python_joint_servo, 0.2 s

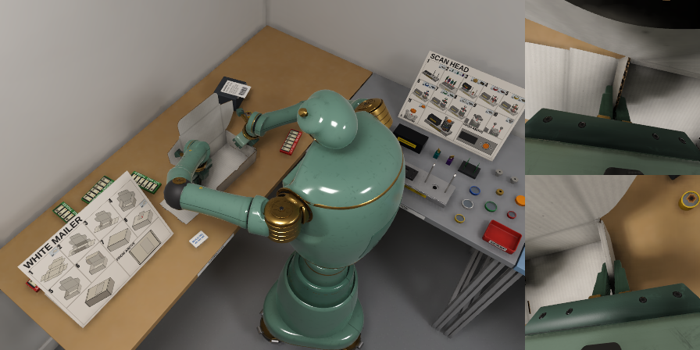R joints 55 27 -68 105 62 -107 102, 514 -102 915, 50 -1 -87, -3 -100 0, 8. L joints 92 23 -114 83 101 -71 83, 532 128 882, 14 0 -99, -2 -100 0, 2. Torso joints 366. Base. Camera -291 766 2301, 37 -46 -81, -78 -62 0
right.servo_j([0.958, 0.464, -1.185, 1.834, 1.082, -1.876, 1.787])
right.gripper.move(0.008)
left.servo_j([1.599, 0.409, -1.986, 1.454, 1.755, -1.240, 1.448])
left.gripper.move(0.002)
torso.move(0.366)
base.move(0.000, 0.000, 0.000)

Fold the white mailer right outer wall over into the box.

right.servo_j([0.958, 0.456, -1.185, 1.821, 1.078, -1.880, 1.801])
left.servo_j([1.591, 0.402, -1.984, 1.439, 1.770, -1.243, 1.430])
left.gripper.move(0.000)
